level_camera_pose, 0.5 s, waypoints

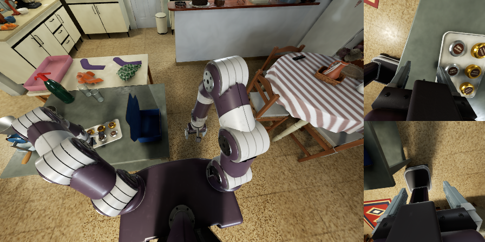R 83 686 327, 0 100 0, 99 0 17, 94. L -570 763 264, -16 99 -5, -34 -1 94, 69. Base. Camera 856, 0 85 53, 100 0 0
R521671332500600500599500517094 L358691316484599495466499594069 B500500500

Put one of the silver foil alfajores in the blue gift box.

L358691316484599494467500594069 B502578400
